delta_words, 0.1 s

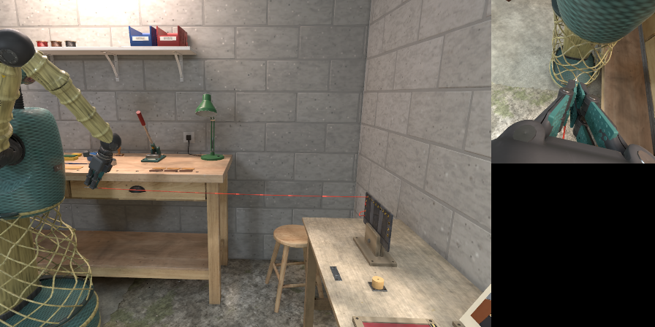R -707 400 1373, -51 85 10, 20 0 98, 3. Base. Camera 1326, 0 22 98, 100 0 0

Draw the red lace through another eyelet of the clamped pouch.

R right 1 down 1 tipaway 0 close 3 B495500500
